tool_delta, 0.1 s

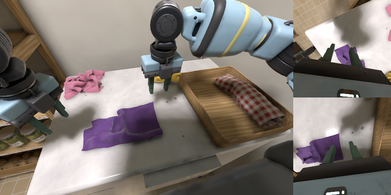R 42 291 306, -1 100 0, 96 1 27, 44. L -252 287 171, 0 100 -1, 35 1 94, 46. Base. Camera 390, 0 74 67, 100 0 0

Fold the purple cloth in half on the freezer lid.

R501495504 L490513506499501518500 B500500500
